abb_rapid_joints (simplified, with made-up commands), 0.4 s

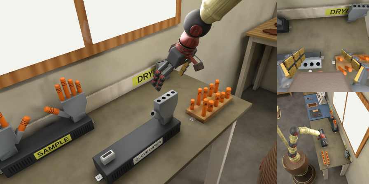R joints -13 19 -9 128 -20 19 36, 600 96 210, 41 -3 -91, -9 -100 -1, 132. Torso joints 248. Base. Camera 162 642 651, 62 -53 -57, -69 -72 -8
MoveAbsJ [-12.7,19.2,-9.1,127.7,-20.5,19.5,36.0], v10, fine, tool0;
g_MoveTo 132.0;
Set_torso [248.4];
Set_base [0.0,0.0,0.0];

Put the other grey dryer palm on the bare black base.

MoveAbsJ [-3.2,24.5,-8.9,120.3,-12.7,19.2,21.3], v300, fine, tool0;
Set_base [0.0,0.1,0.0];
